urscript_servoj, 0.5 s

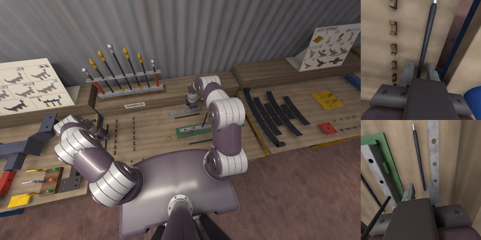R joints 1 48 46 51 0 36 -94, 518 -200 106, -1 0 -100, 100 4 -1, 35. L joints 38 73 27 47 0 33 142, 439 485 23, 0 0 -100, 0 100 0, 35. Torso joints 768. Base. Camera 8 -11 906, 47 -9 -88, -19 -98 0
servoj([0.0250, 0.8399, 0.7966, 0.8921, -0.0011, 0.6209, -1.6333]) # right
rq_move(159) # right
servoj([0.6643, 1.2740, 0.4747, 0.8150, -0.0019, 0.5749, 2.4805]) # left
rq_move(159) # left
set_torso([0.768])
set_base([0.000, 0.000, 0.0000])

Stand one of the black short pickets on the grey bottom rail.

servoj([0.6639, 1.3085, 0.4647, 0.7915, -0.0017, 0.5705, 2.4805]) # left
set_base([0.000, 0.000, -0.0004])
